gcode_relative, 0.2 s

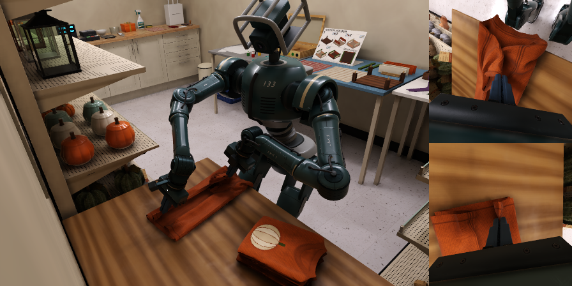R 581 -12 842, 28 -32 -90, 8 -93 36, 2. L 303 34 882, 13 -43 -89, -7 89 -44, 2. Base. Camera 935 746 1551, -54 -69 -49, -76 64 -6

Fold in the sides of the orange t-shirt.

T1 G91 G1 X0.1 Y4.1 Z-6.2 A-2.4 B-0.4 C0.0 S0.0
T2 G91 G1 X-1.6 Y10.8 Z-14.4 A-3.4 B-0.3 C0.0 S0.0
